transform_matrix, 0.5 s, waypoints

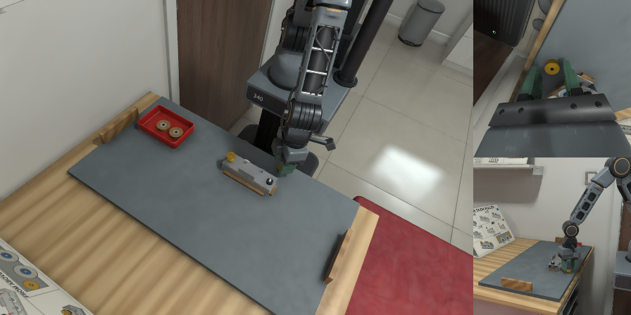R 390 151 52, 1 0 -100, 74 67 0, 37. Camera 948 244 726, -57 -25 -78, -52 84 12
matrix: -0.672 0.740 0.007 0.390 0.740 0.672 -0.002 0.151 -0.006 0.004 -1.000 0.052; gripper: 0.037

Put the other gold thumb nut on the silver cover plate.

matrix: -0.668 0.744 0.008 0.390 0.744 0.668 0.000 0.149 -0.005 0.006 -1.000 0.030
